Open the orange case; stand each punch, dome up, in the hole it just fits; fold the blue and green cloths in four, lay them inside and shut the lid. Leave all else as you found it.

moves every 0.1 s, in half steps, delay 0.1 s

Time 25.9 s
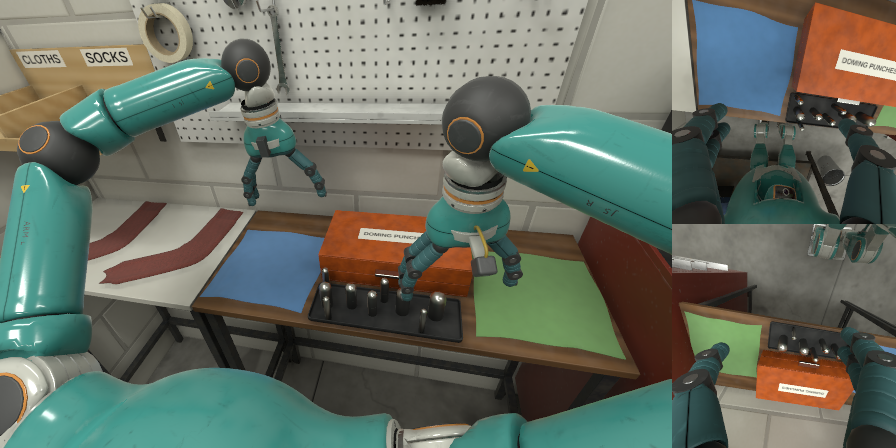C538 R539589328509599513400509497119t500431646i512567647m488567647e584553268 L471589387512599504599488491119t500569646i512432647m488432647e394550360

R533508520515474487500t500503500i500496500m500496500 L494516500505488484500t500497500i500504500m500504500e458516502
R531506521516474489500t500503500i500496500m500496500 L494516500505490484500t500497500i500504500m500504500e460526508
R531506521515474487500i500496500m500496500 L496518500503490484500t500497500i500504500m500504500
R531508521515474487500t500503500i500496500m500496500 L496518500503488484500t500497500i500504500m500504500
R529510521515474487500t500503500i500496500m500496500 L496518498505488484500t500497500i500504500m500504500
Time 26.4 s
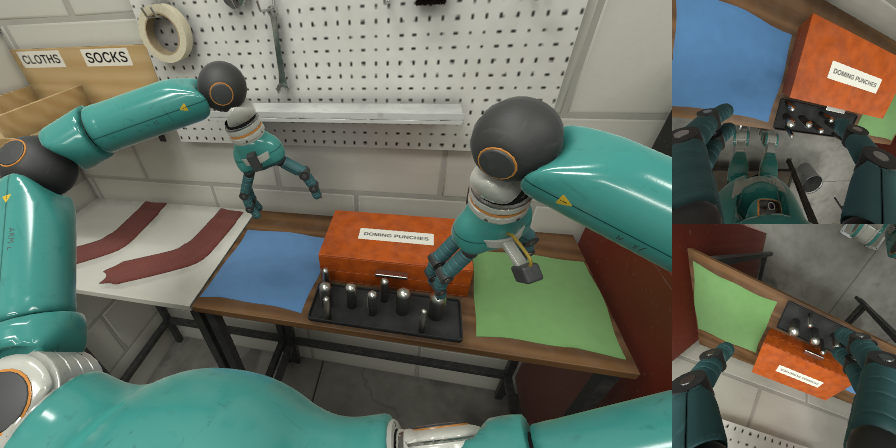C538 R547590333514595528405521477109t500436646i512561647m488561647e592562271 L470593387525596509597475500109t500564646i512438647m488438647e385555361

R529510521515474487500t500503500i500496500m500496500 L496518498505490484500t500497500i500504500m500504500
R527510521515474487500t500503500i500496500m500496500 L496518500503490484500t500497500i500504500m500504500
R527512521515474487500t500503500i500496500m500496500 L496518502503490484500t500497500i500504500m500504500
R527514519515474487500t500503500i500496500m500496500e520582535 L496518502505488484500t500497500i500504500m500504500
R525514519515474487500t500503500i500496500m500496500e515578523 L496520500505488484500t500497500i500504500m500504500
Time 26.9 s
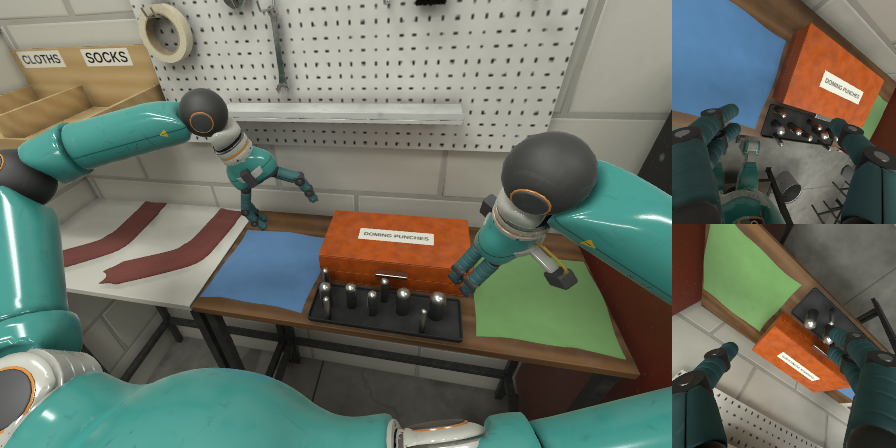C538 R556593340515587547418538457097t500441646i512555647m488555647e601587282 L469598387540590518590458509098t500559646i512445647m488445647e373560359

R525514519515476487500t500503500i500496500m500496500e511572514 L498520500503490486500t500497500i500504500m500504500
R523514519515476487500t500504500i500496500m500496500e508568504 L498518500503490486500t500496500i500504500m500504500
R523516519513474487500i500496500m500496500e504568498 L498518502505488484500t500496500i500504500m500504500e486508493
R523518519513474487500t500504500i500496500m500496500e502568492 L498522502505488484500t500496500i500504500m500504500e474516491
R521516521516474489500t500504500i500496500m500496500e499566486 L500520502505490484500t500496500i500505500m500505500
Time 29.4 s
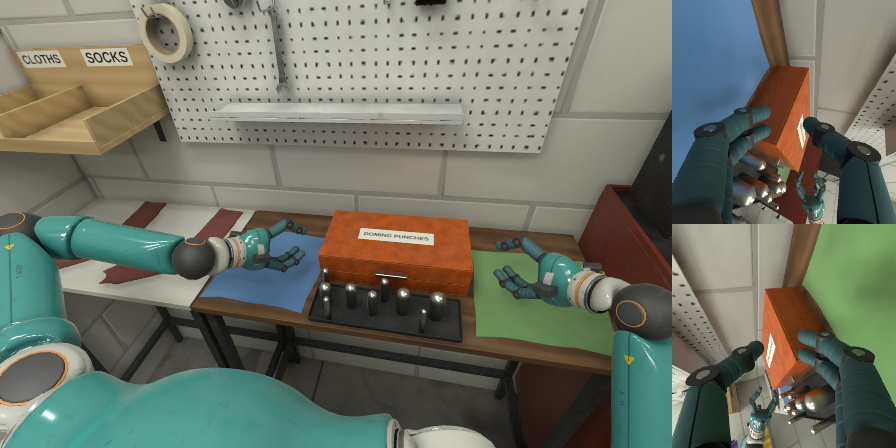C538 R575623368463540584516591463035t500470646i512522647m488522647e585656271 L472626393568541561530409528033t500529646i512478647m488478647e358588361

R499534520t500506500i500494500m500494500 L506524508t500494500i500506500m500506500
R499534520t500506500i500494500m500494500 L506522508t500494500i500506500m500506500
R499532518t500506500i500494500m500494500 L506520508t500494500i500506500m500506500
R498520510t500506500i500494500m500494500 L504514504t500494500i500506500m500506500
Rt500506500i500494500m500494500 Lt500494500i500506500m500506500
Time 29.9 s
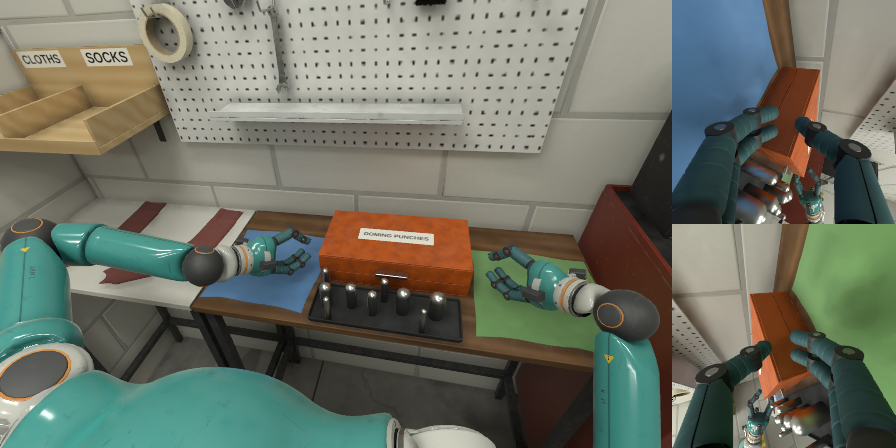C538 R575632373463541583517591463018t500479646i512514647m488514647e582659271 L473632395568541561530409527016t500520646i512487647m488487647e360593363

Rt500506499i500494499m500494499 Lt500494500i500506500m500506500
Rt500506499i500494499m500494499 Lt500494500i500506500m500506500
Rt500506500i500495500m500495500 Lt500494500
R498500500t500505500i500497500m500497500 L500500502t500494499
R488500501500502500500t500505500 L508500502i500501499m500501499
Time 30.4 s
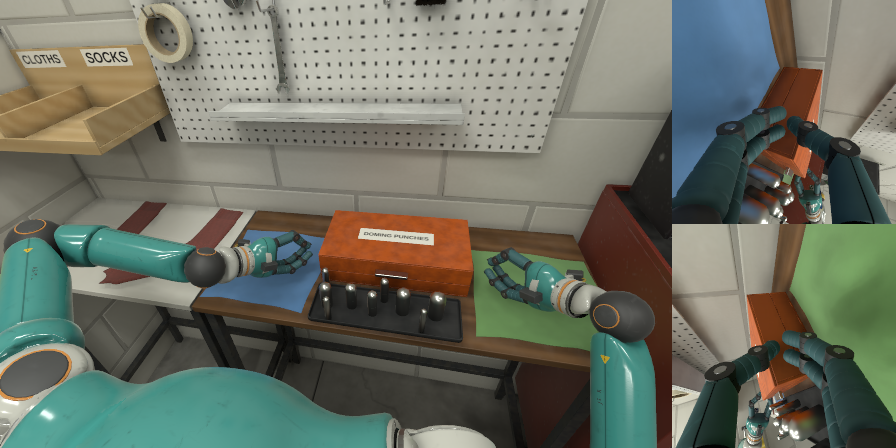C538 R575633373463541583517591463000t500489646i512505647m488505647e582660271 L474632395568541561530409527000t500510646i512495647m488495647e361593363

R478500501t500505500 L518500501t500493497i500505497m500505497
R476500501t500503499i500497499m500497499e496510506 L522498499t500486493i500512494m500512494
R480500503t500510495i500491496m500491496 L520498497t500479487i500518490m500518490e523498513
R484500505t500518489i500484492m500484492 L516500497t500484491i500513493m500513493
R486500503t500520488i500484491m500484491 L514500497t500492496i500507497m500507497
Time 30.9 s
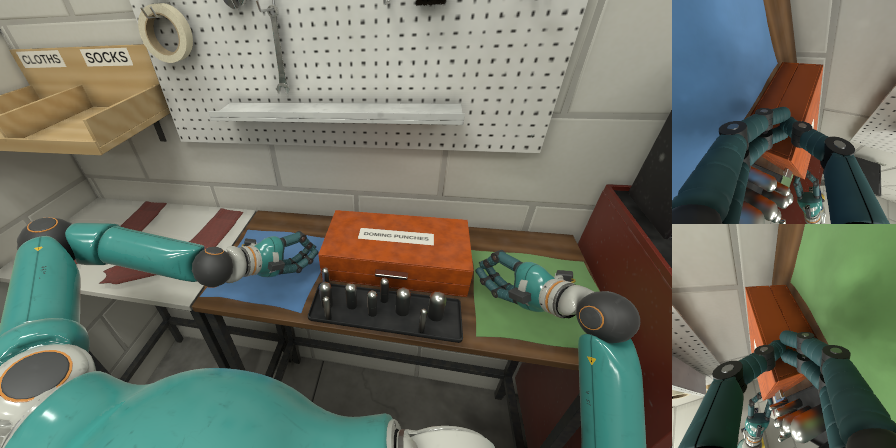C538 R570633374464541584516591463000t500494645i512503646m488503646e581661272 L478632395568541561530409528000t500504644i512499645m488499645e365594366

R490502502t500513493i500490495m500490495 L510502498t500499500i500501500m500501500
R492500502t500505498i500496498m500496498 L508500498500502500500t500502501i500498501m500498501
Rt500498501i500501501m500501501 L508500498t500502500
R492500502i500502501m500502501 L508498498m500498501
R492494502t500499500i500501500 L510494500
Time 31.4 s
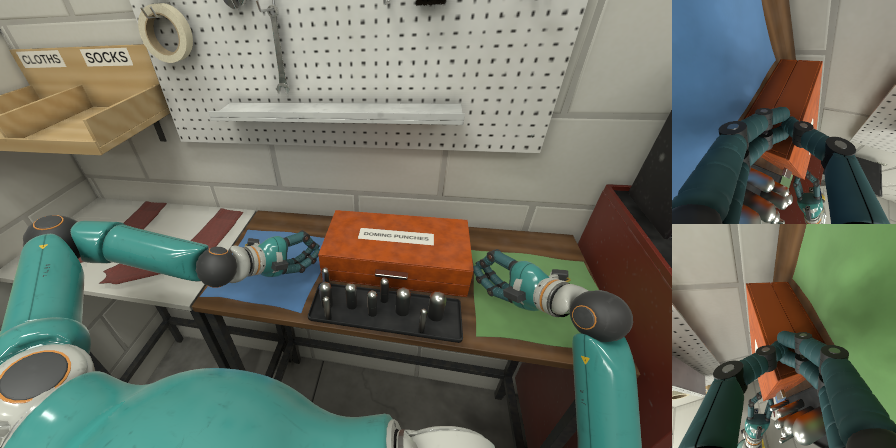C538 R569632374464541584516591463000t500494644i512502646m488501645e580661272 L479632395568541561531409527000t500507644i512498646m488499645e366594367

R492486504 L510486500
R494480506 L510478502502502498500
R494478508502498502500 L510474504
R494476508m500497499 L510474506m500503500
R494476510 L510474506502500496500t500499500
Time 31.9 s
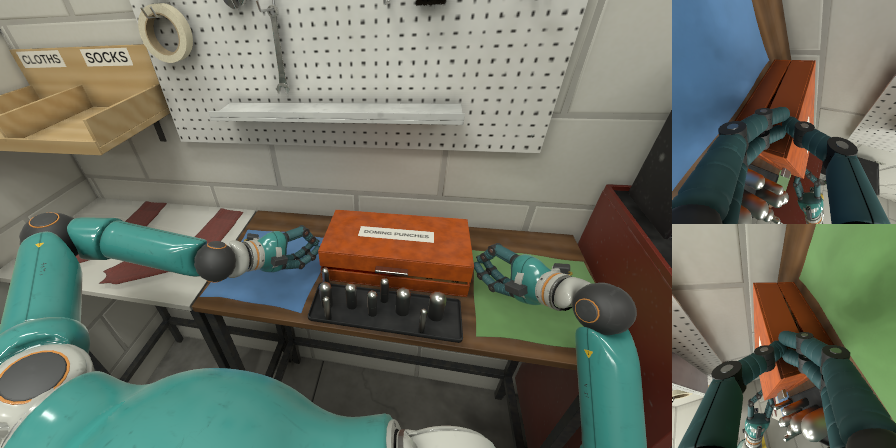C538 R569629375464540584516591463000t500494644i512503646m488505647e582659274 L479629396568541561531409527000t500507644i512498646m488495646e366592366

R494476510502498502500 L510474506i500501500m500503499e504486502
R494478510e502494508 L510476506m500503499e504482500
R494486508i500499500m500496499e503498514 L510484504
hold
hold
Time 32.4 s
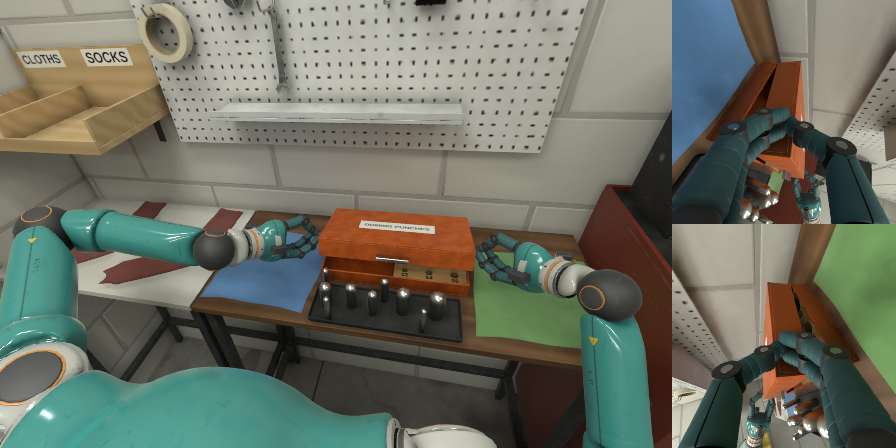C538 R570623377464539584516592464000t500494644i512503646m488505646e584656278 L480623398568540562529408526000t500507644i512498646m488495646e366588366

hold
R494486508502500502500 L508484504502502498500
R497472516 L509472512
R499466522502498502500 L511464518502502496500
R499466524504498502500 L511462520
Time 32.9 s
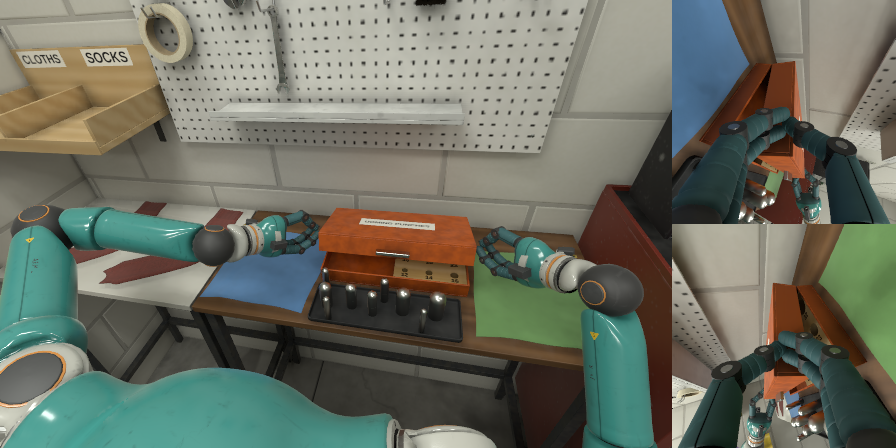C538 R570619379464539585515592465000t500494644i512502646m488505646e586653282 L480619400568539562529408526000t500507644i512498646m488495646e366586365

R501464528 L511462523502502496500e506476498
R502464532502500502500t500501500 L513462527
R502464536502500502500 L514462531502502496500
R502466538504498502500 L514464533504502496500
R502470538504498502500 L514468535m500504499
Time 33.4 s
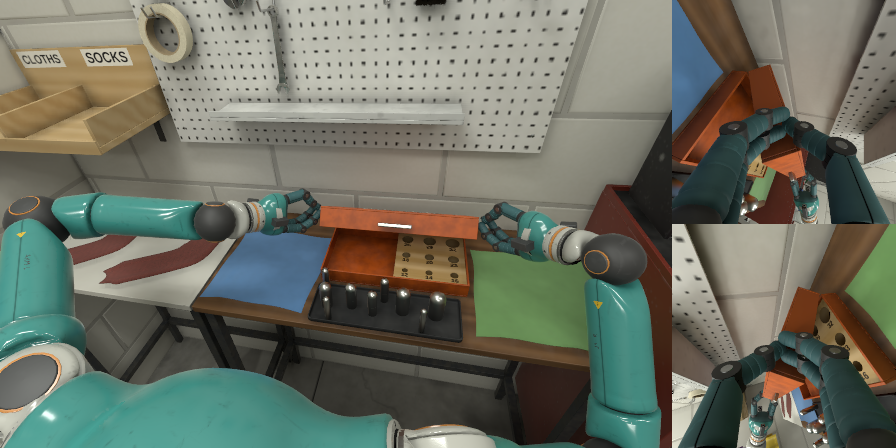C538 R572611386463536586515593467000t500494644i512502646m488504646e589648289 L482611407569536562527407524000t500507644i512498646m488495646e367582365

R502472540504500502500 L514470537502500498500
R502474542504500502500 L514472539502500496500
R502478544 L514476539e518494507
R502482546502498502500 L514478541504502496500e518494507
R504484546504498502500 L514482543e518492507
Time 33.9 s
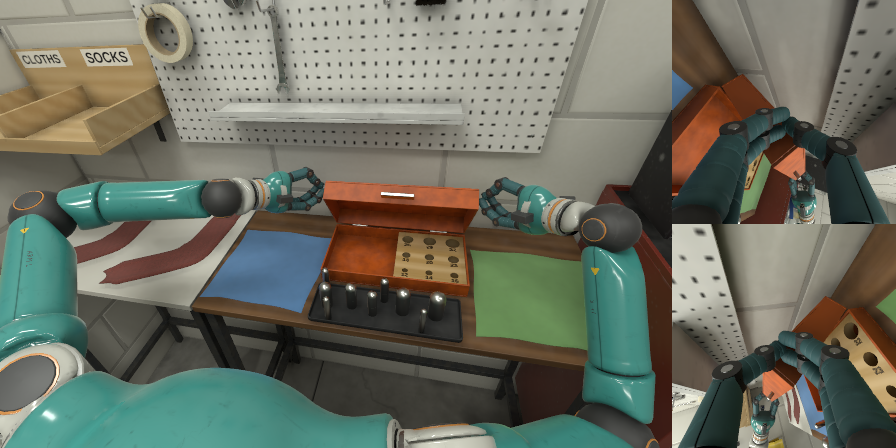C538 R575603398463534587514594469000t500494644i512502646m488504646e590640300 L484603419570534563525406523000t500507644i512498646m488495647e371580366

R502486548 L516486543504500496500
R502490548504500502500 L514488543
R502494546e486494537 L514492541502502496500
R502498544504500502500 L514494539
R502500542 L514498537502502498500
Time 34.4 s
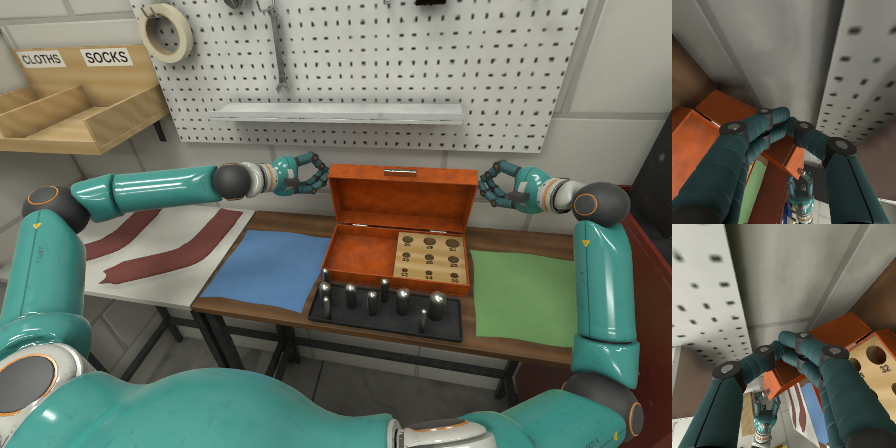C538 R577601410463531587513595472000t500494644i512502646m488504646e588637309 L487601431571531563523405521000t500507644i512498646m488495647e376580369

R500500538502498502500 L512500533502500498500
R500502532502498502500 L511502527502500498500
R497502526 L509502522e512504505
R495502520502500502500 L507502516502502498500m500503499e510500504
R495502514 L506500510m500503499e508502504
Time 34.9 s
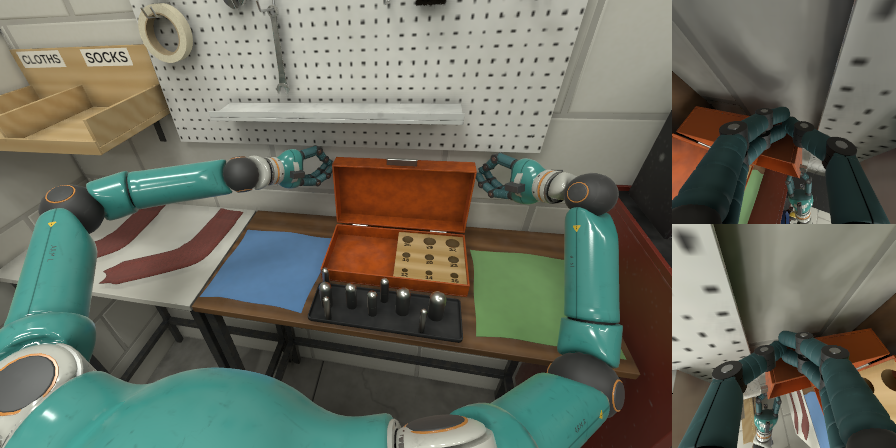C538 R579602419462529588512596473000t500494644i512502646m488505647e586635314 L489602440571529564522404520000t500507644i512498646m488496647e380581370

R492500508 Le504502502
R492498504 L504498500
hold
hold
R492500508 L506500504
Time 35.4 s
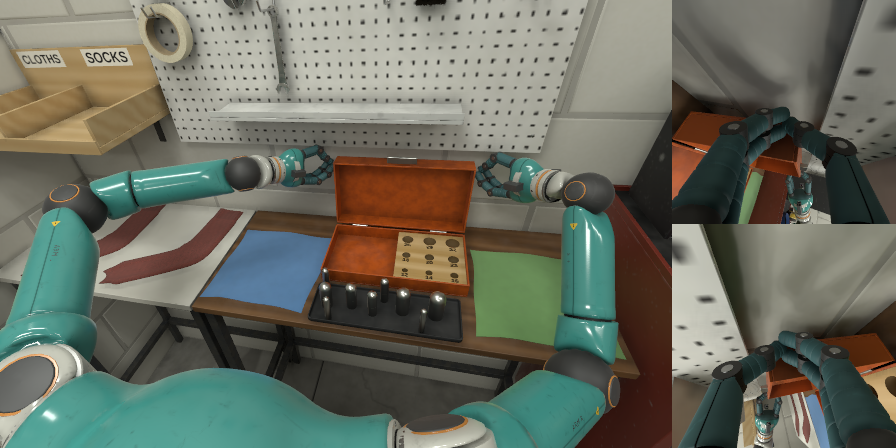C538 R580602420462529588511596473000t500494644i512502646m488504646e586635314 L489602441571529564522404519000t500507644i512498646m488496647e380581371

R495502516502498502500 L507502512502500498500
R497502518 L507502514
R497500514 L504502510
R498498506 L498500504500502498500
R502500502 L494500502
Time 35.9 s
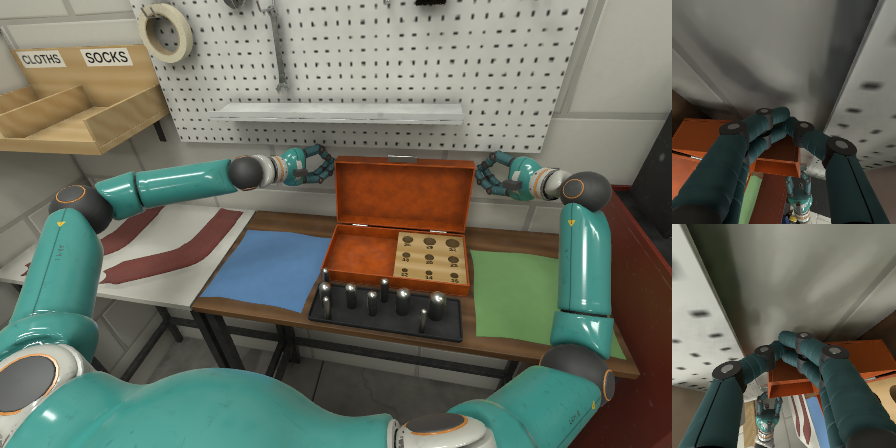C538 R580603423462528588511596474000t500494644i512502646m488504646e585634316 L490603444572528564521404518000t500507644i512498646m488497646e381582371

R510500500 L486500505
R518500493 L478500501
R521498477 L465500486e465494486
R518500459t500500499 L455500470i500500499e453496480
R509500445t500491501i500509501m500508501 L456504458t500511502i500488502m500489502e445506477
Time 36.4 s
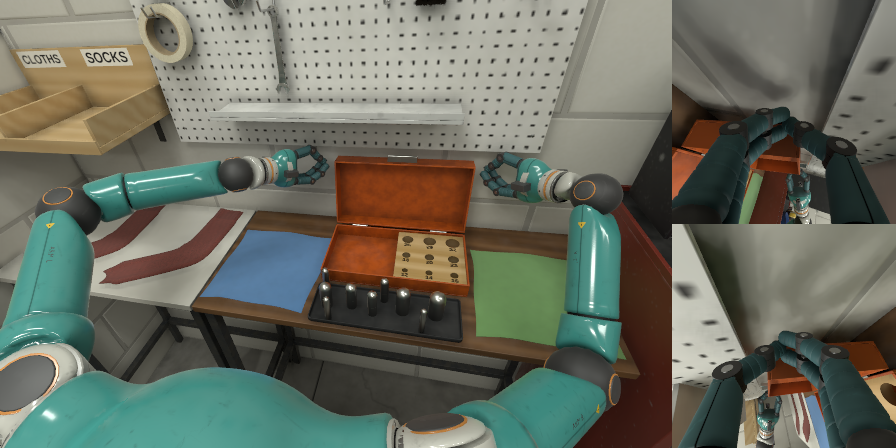C538 R584603418461528588511596474000t500494644i512502646m488503646e587635313 L482602441572527564521404518000t500507644i512498646m488497646e374581368

R499504440498504502500t500475502i500523502m500525502 L464510452t500528503i500466503m500470503e451510478
R493504440492512508500t500471502i500536501m500538501 L470510451498500500500t500540502i500453501m500455501e457504478
R491502444487520515500t500471500i500529500m500531500 L472510453494498500500t500532500i500462499m500464499
R487502447485524517500i500522499m500520499e508516460 L472508455484494503500t500524498i500476497m500474497
R486504451485524517500m500509499 L474510457474492505500i500489498
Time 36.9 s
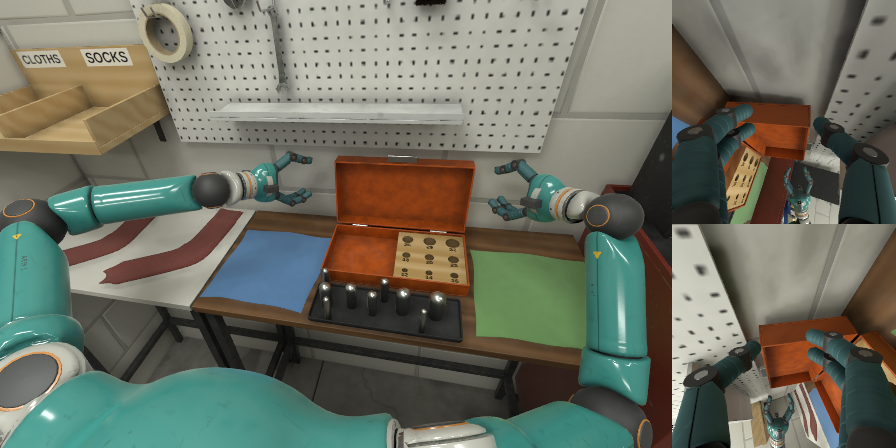C538 R583604402471532590498594466061t500460646i512537647m488539648e590640300 L473605428570532564521405524078t500547647i512452648m488453648e363582362

R484504453485524519500m500504499 L476508459470492505500
R484502455485524519500 L478508459470492505500
R482504459485524517500 L478508461470492505500
R480504463483524517500 L478508463470490505500e493474484
R478504465483524517500 L482510465468490506500e495474486
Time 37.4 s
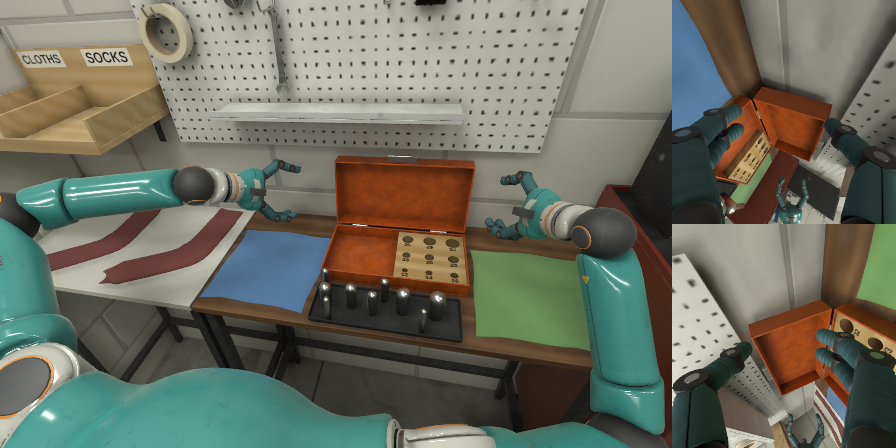C538 R578605390487542590474586456070t500456646i512543647m488543647e592640293 L467608417563552558522417551090t500554646i512447647m488447647e359574357

R478504465485524517500 L484508467470492505500
R476504467485524519500 L484508469470492505500
R475504471483524519500 L485508471470490505500
R475504475483524517500 L487508473470490505500
R473504475483524517500 L489510473470492503500
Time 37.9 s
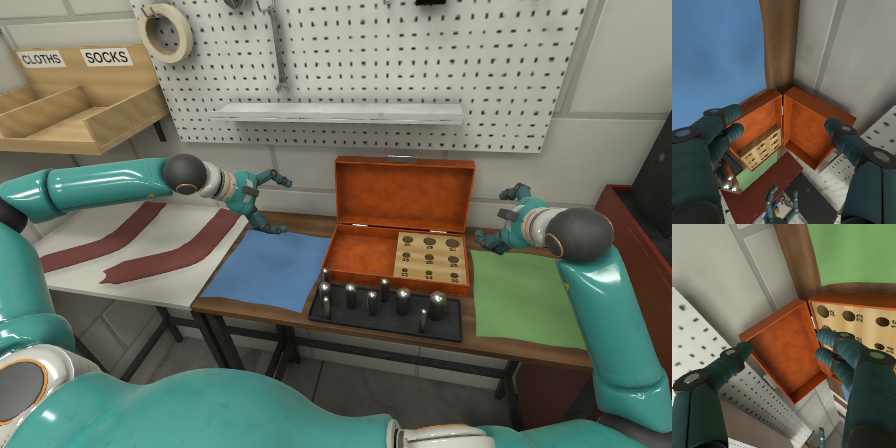C538 R572606382500553585450573454070t500456646i512543647m488543647e595635293 L462611408555570545520436574090t500554646i512447647m488447647e359570356

R473506475483524519500 L491510474470492503500
R473506477485524519500e510460510 L493510476470490505500
R473506481485524517500e516446503 L495510476470490505500
R473506483483524517500e518434501 L495510478470492505500
R471504483483524519500e516430501 L495510482470492505500
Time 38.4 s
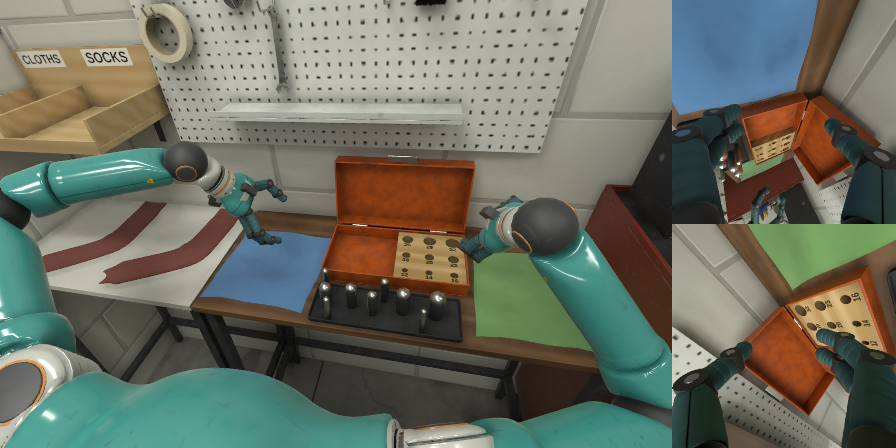C538 R565608375509566575429557458070t500456646i512543647m488543647e598623296 L460614400549583528515460591090t500554646i512447647m488447647e362569357

R473504483485524519500e512428499 L497510484470492505500
R473506485485524517500e510428500 L499512484470490505500
R473506487483524517500e504428506 L501510486472492505500
R473506489483524519500e500434508 L500506492484496503500
R474506491485524519500e497444512 L500502498494498500500
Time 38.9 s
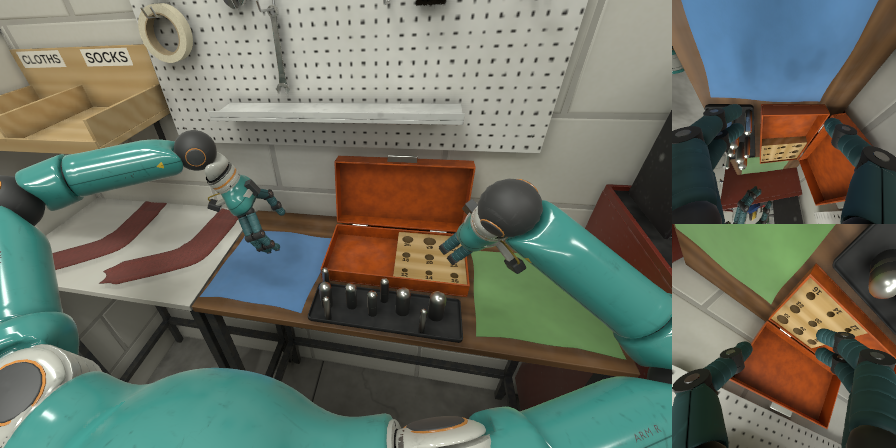C538 R558610371514578561413538470070t500456646i512543647m488543647e600603297 L460617396544589510510484598090t500554646i512447647m488447647e366569359

R474506491485524519500e493456520
R476506491485524517500e491468528 L500500500
R476506493485524517500e490478533
R476506493483524517500e488482533 Le500496498
R478506493483524517500e487482527
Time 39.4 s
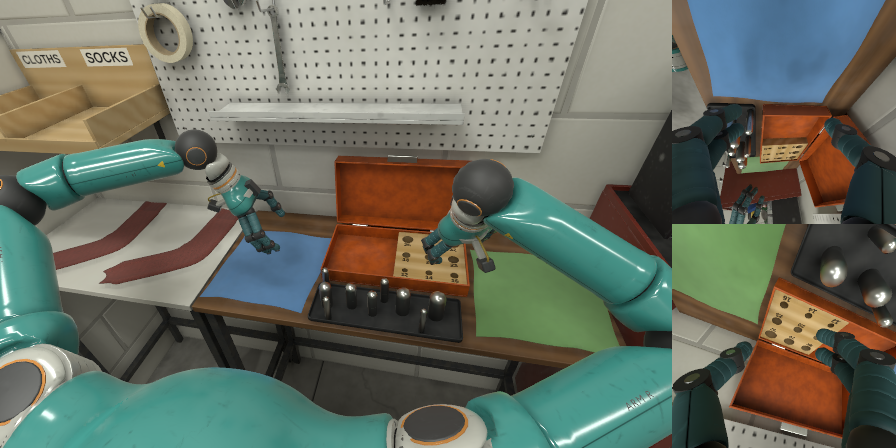C538 R552611369513587548403522486070t500456646i512543647m488543647e598596302 L460616396544589510509485598090t500554646i512447647m488447647e366569359

R480506495485526517500e489484523
R482506495485526517500e491488520
R482508495485524519500e491486514
R484506497485524519500e494484508
R486506497485522515500e494488510
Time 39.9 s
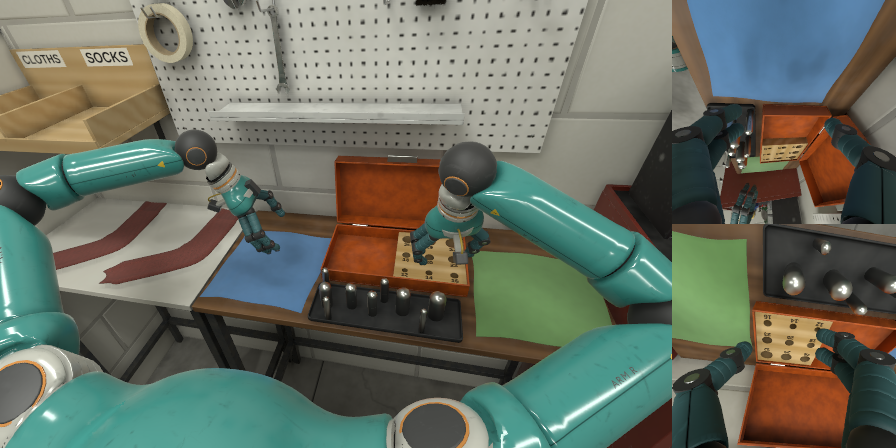C538 R546614367508595531400505508070t500456646i512543647m488543647e596591308 L460617396544589510509485598090t500554646i512447647m488447647e366569359

R492504498490514508500e498492504
Re500498500
hold
hold
R497512482t500504500i500496500m500496500e511488473
R496526464t500512500i500488500m500488500e516478453
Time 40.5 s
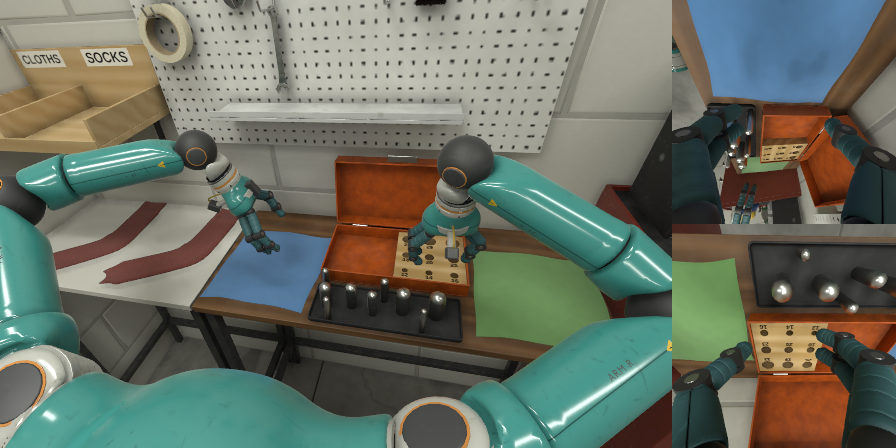C538 R545615366505597525401500517070t500456646i512543647m488543647e595588308 L460617396544589510509485598090t500554646i512447647m488447647e366569359

R498532464500500502500t500507500i500495500m500495500
R499536474t500502500
R499538484t500501500i500499500m500499500
R500538490t500512498i500490499m500491499
R500538494t500503500i500496500m500497500
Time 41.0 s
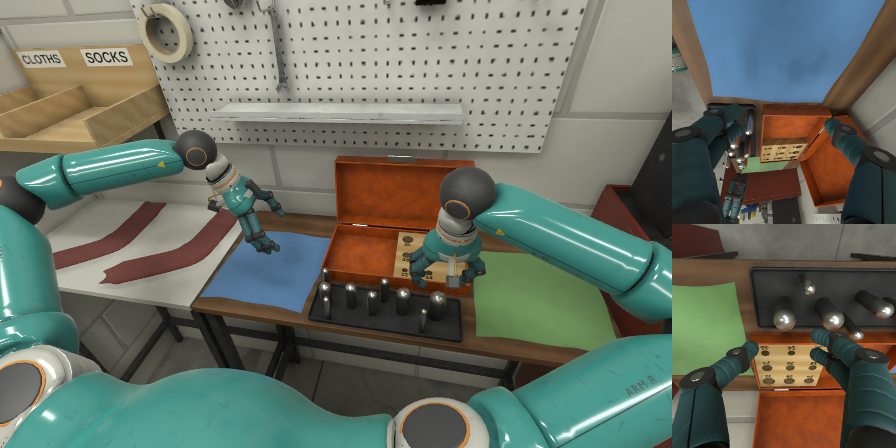C538 R544623359504597526401500517056t500463646i512536647m488537647e598587299 L460617396544589510509485598090t500554646i512447647m488447647e366568359

R500536496t500504499i500496499m500497499
R500534498t500498500i500501500m500499500
R500532498t500499500m500499500
R500526498
R500518500
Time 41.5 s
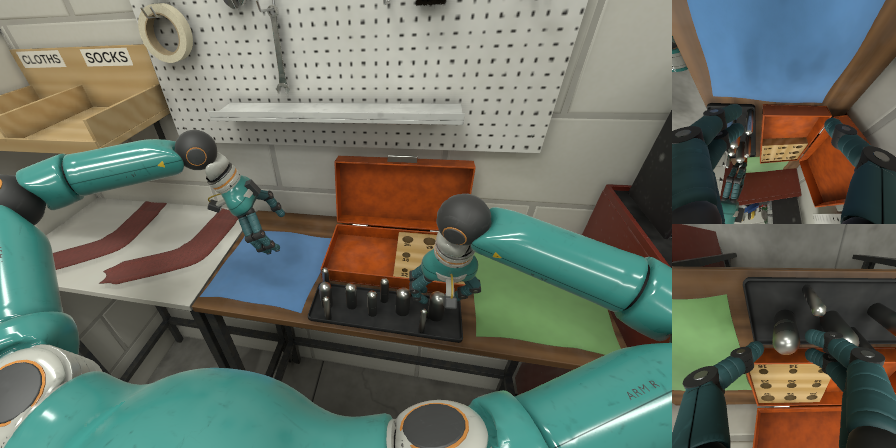C538 R544634358504597525401500517045t500469645i512531646m488531646e599589297 L460617396544589510509485598090t500554646i512447647m488447647e366568359

R500510500
hold
hold
R500500502t500502500i500497500m500497500
R498502502t500503500m500498500
Rm500498500
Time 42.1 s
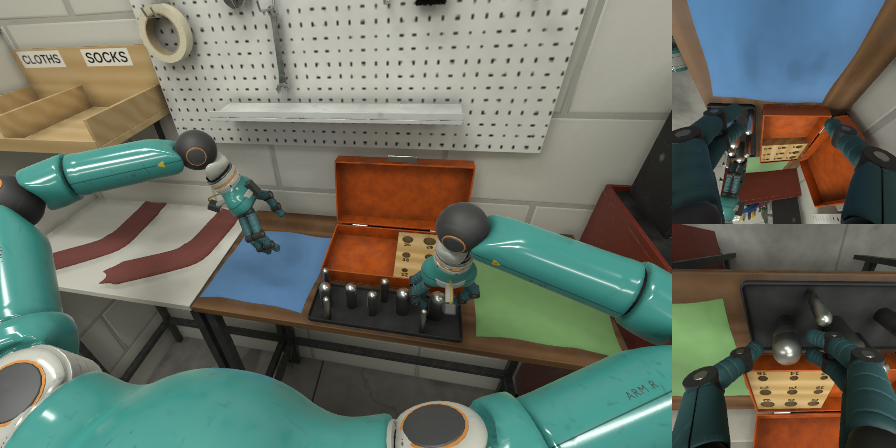C538 R544635358504597525401500517045t500469645i512531647m488531646e599589297 L460617396544589510509484598090t500554646i512447647m488447647e366568359

Rt500504500i500495500m500496500
Rt500504500i500495500
Rt500504500i500495500m500496500
Rt500504500i500495500m500496500
Rt500504500i500495500m500496500
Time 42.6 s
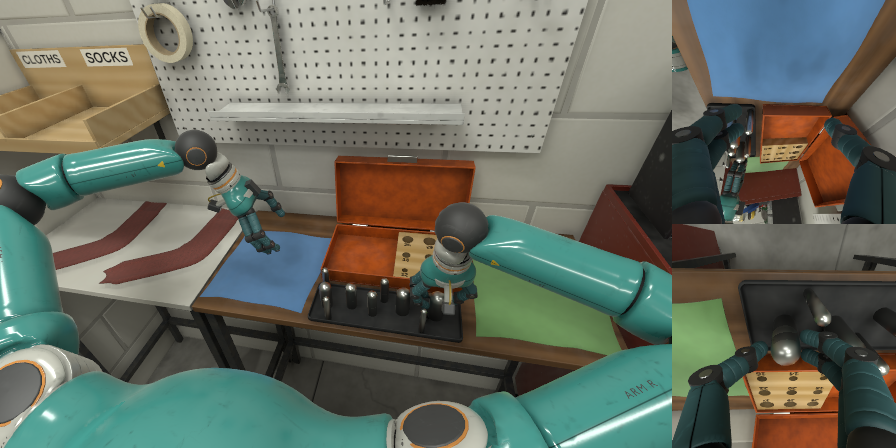C538 R544636358504597525401500517033t500475645i512524646m488525646e599589297 L460617396544589510509484598090t500554646i512447647m488447647e366568359

Rt500504500i500495500m500496500
Rt500504501i500501500m500496501
Rt500504501i500501500m500496501
Rt500499500m500496500
Rm500494500
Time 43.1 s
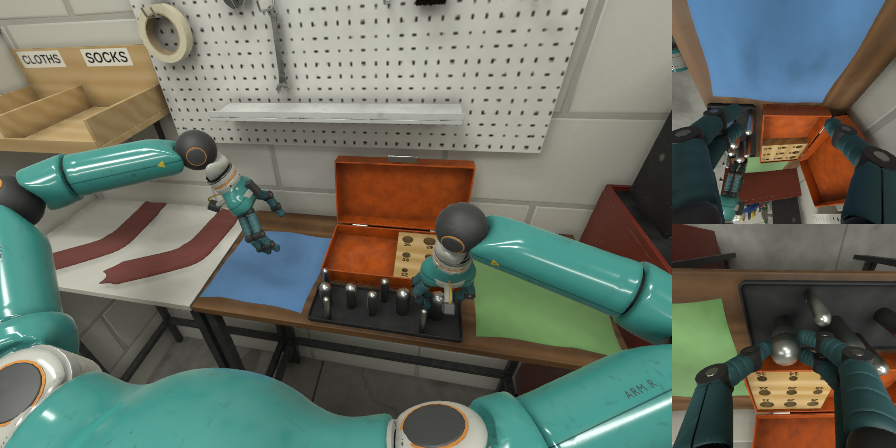C538 R544636358504597525401500517025t500479646i512523647m488520647e599589297 L460617396544589510509484598090t500554646i512447647m488447647e366568359

Rt500507497i500494498m500495498
Rt500515495i500489497m500490496
Rt500514496i500491498m500492497
Rt500514496i500491498m500491497
Rt500514495i500490497m500490496
hold
Ri500489496
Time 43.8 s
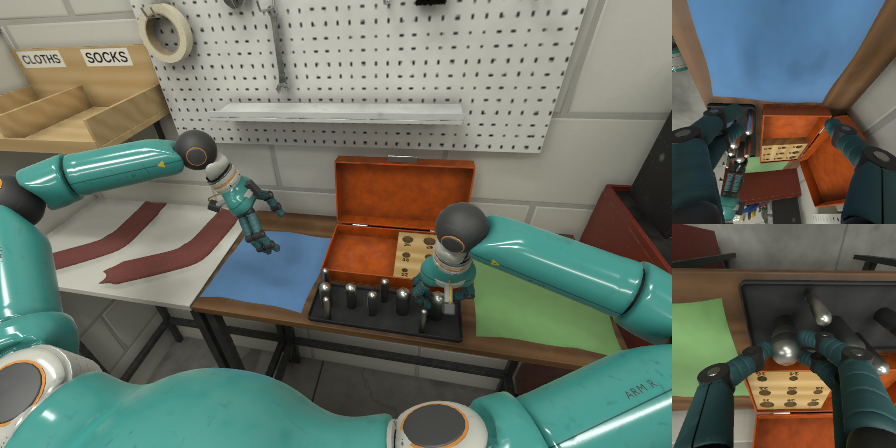C538 R544636358504597525401500517022t500481645i512521646m488518646e599589297 L460617396544589510509485598090t500554646i512447647m488447647e366568359

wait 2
R500488500
R502474502
R507456512m500489496
R511444523t500516494i500487496m500488496
R518452541t500518492i500485495m500486495
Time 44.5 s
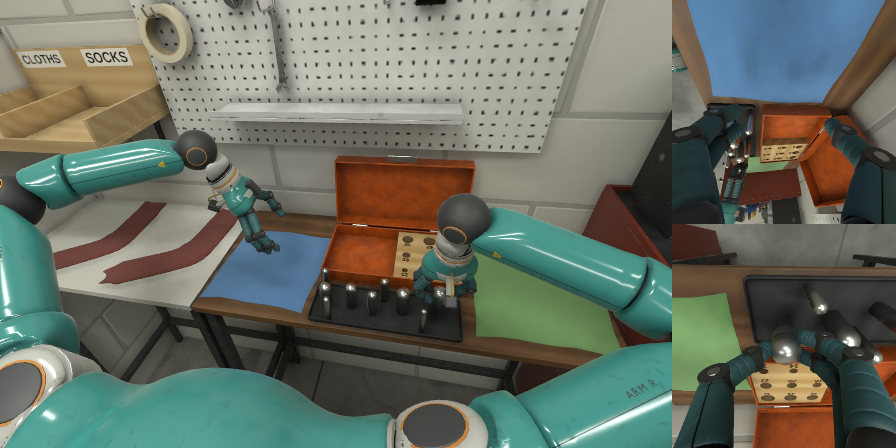C538 R545631359504597525401500517022t500481645i512521646m488518646e599589298 L460617396544589510509485598090t500554646i512447647m488447647e366568359

R525466555t500519492
R531480565
R533488570
R532494575
R531498573502500498500
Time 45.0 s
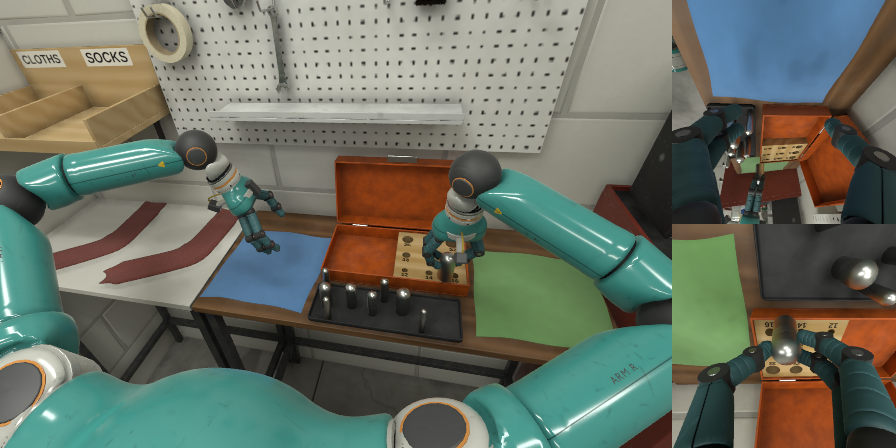C538 R552623374504597525401499517021t500481645i512521646m488518646e596591307 L460617396544589510509484598090t500554646i512447647m488447647e366568359

R529502571
R529504565
R525504559
R521504553
R516506545
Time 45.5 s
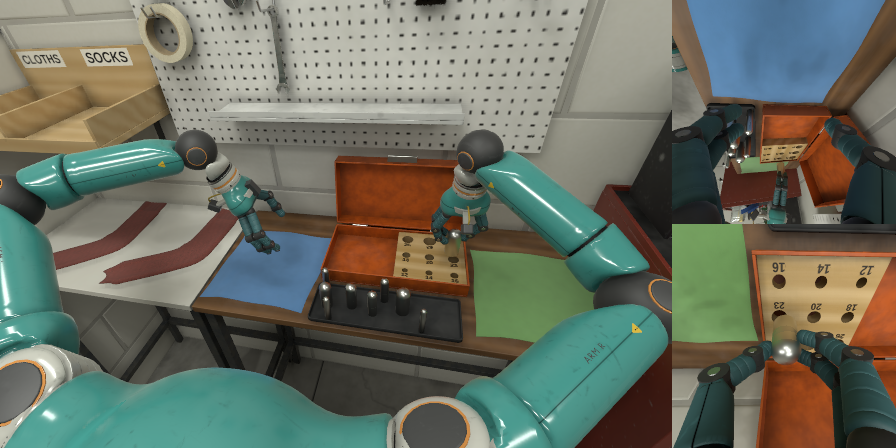C538 R560624394504597525401500517021t500481645i512521646m488518646e590595320 L460617396544589510509484598090t500554646i512447647m488447647e366568359

R516506537
R514504531
R509504526
R505504518
R503502514
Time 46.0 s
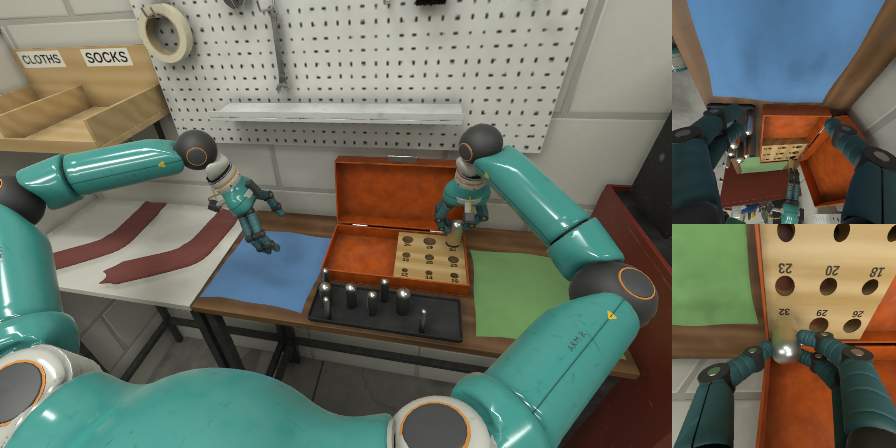C538 R564626403504597525401500517021t500481645i512521646m488518646e587597324 L460617396544589510509484598090t500554646i512447647m488447647e366568359

R502500508
R502500504
R502502502
hold
hold
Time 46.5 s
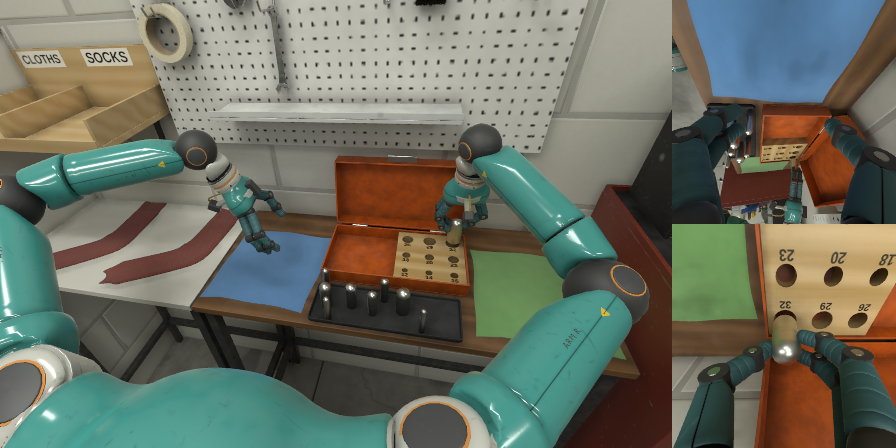C538 R565627405504597525401500517021t500481645i512521646m488518646e586597325 L460617396544589510509485598090t500554646i512447647m488447647e366568359

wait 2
R498502498
R498504498498500502500
R500506500496500502500
R500506500496500502500
R500506500
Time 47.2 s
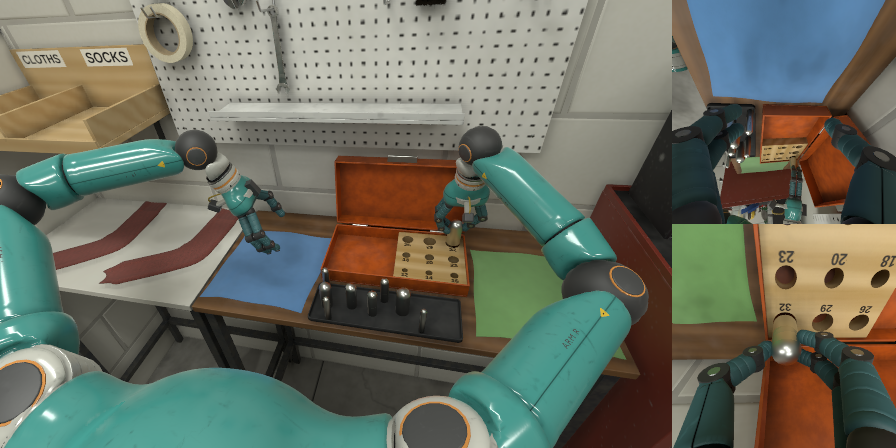C538 R564629405503597524401499517021t500481645i512521646m488518646e586598326 L460617396544589510509485598090t500554646i512447647m488447647e366568359

R500508500498500500500
R500510500
R500512500
R500514500
R500514500
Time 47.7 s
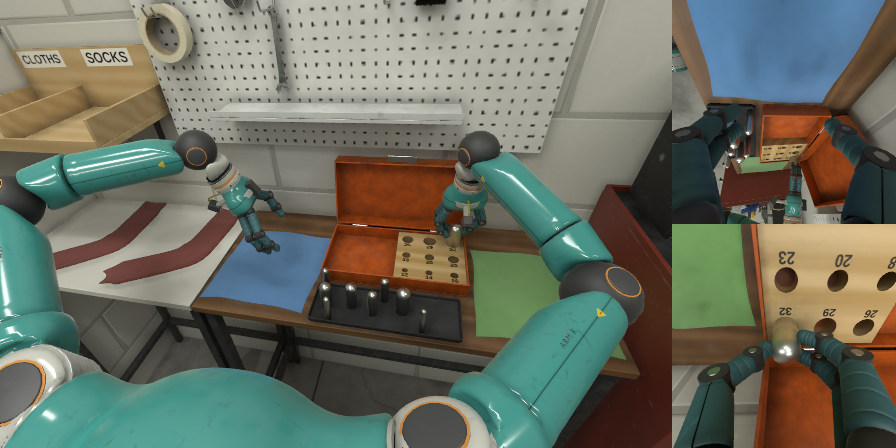C538 R564632405503597522401499517021t500481645i512521646m488518646e586599326 L460617396544589510509485598090t500554646i512447647m488447647e366568359

R500512498
R500510498
R500506500
R498502500
R498500500
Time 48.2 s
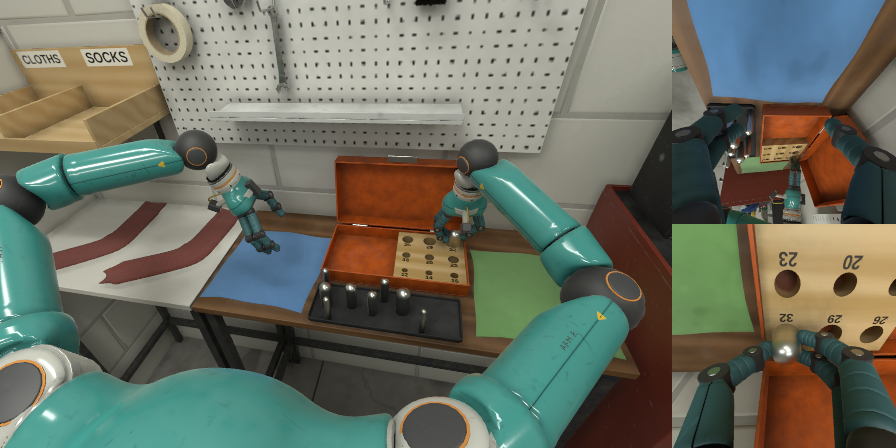C538 R565635405503597522401499517021t500481645i512521646m488518646e587601325 L460617396544589510509485598090t500554646i512447647m488447647e366568359

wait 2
R500500500t500510497i500492498m500493498
Rt500499500i500499500m500499500
Rt500498500i500501500m500501500
Rt500497500i500503500m500503500
Rt500497500i500504500m500504500
Rt500494500i500506500m500507500
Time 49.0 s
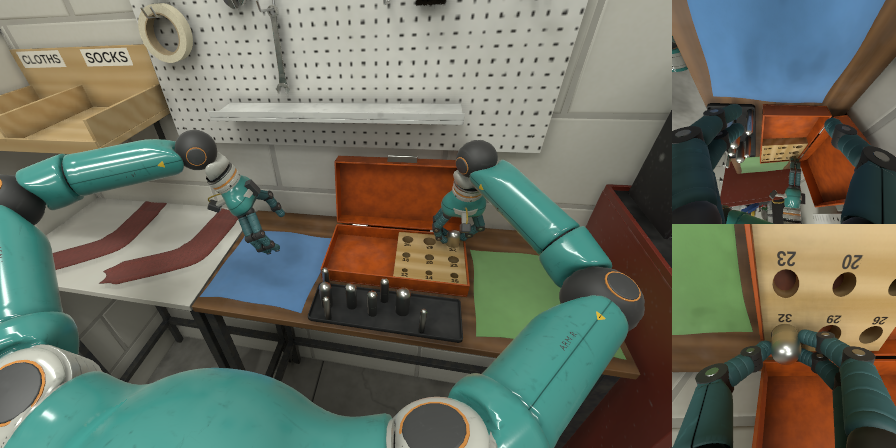C538 R564636405503597523401499517027t500478645i512524647m488520647e587601325 L460617396544589510509485598090t500554646i512447647m488447647e366568359

Ri500504500
Ri500501500
Ri500499500
Rt500499500
R500494500i500499500
R500482500
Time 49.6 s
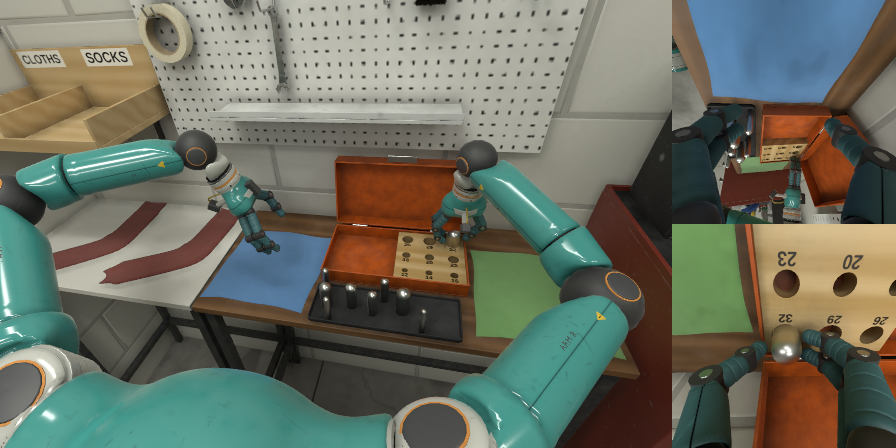C538 R564636405503597523401499517037t500473645i512527647m488527647e587601325 L460617396544589510509485598090t500554646i512447647m488447647e366568359

R500470498
R500462498
R500466498
hold
R500498500
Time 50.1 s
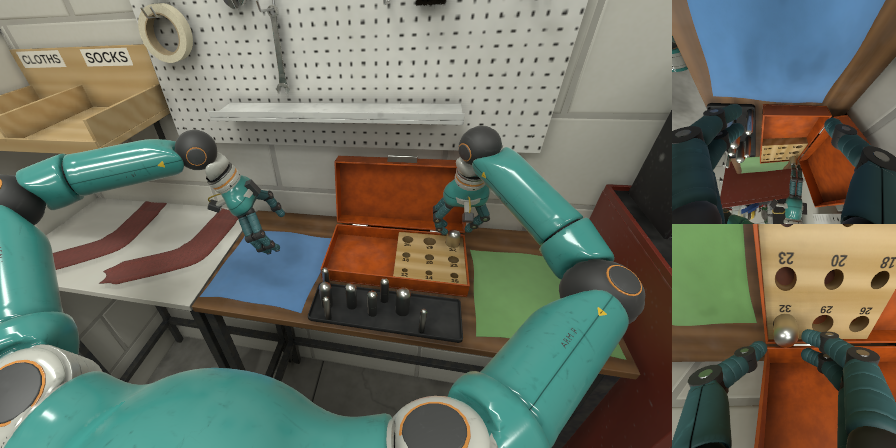C538 R564628405503597523401499517037t500473645i512527647m488527647e586597326 L460617396544589510509484598090t500554646i512447647m488447647e366568359

hold
hold
R489490478t500498500i500502500m500502500
R478480457
R467480443500494498500
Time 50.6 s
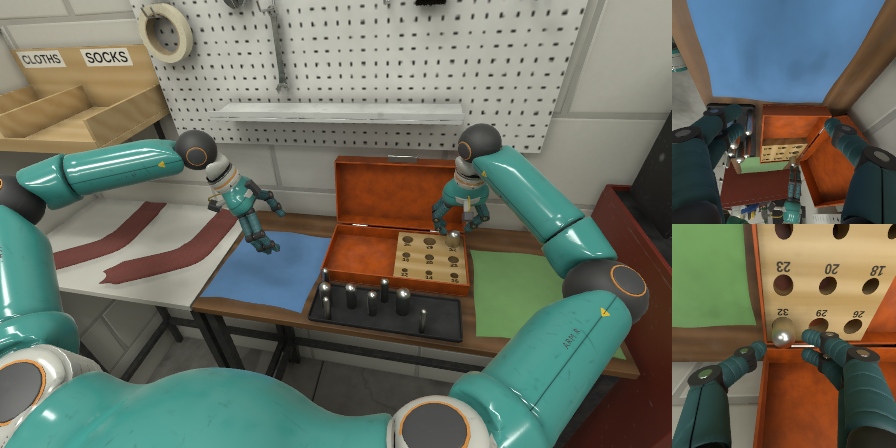C538 R562626401503597523401499517040t500471645i512528647m488528647e587597324 L460617396544589510509485598090t500554646i512447647m488447647e366568359

R457484438500488498500
R449486436500482496500
R443488435498476494500
R441494435498474494500
R443496439500474494500
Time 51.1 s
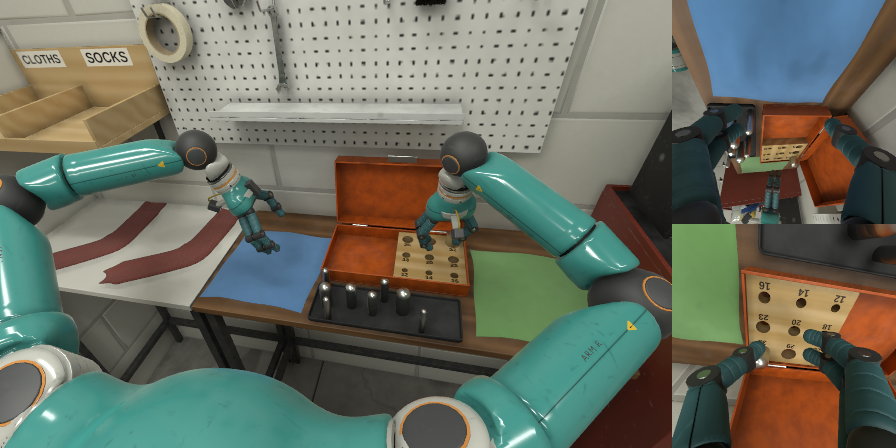C538 R548622383504597524400504498041t500471646i512529647m488529647e591595318 L460617396544589510509485598090t500554646i512447647m488447647e366568359

R445498443500474494500e504482494
R447500446498472494500e500474492
R452504452498472494500e498478498
R458506458500474494500
R464508464500474494500
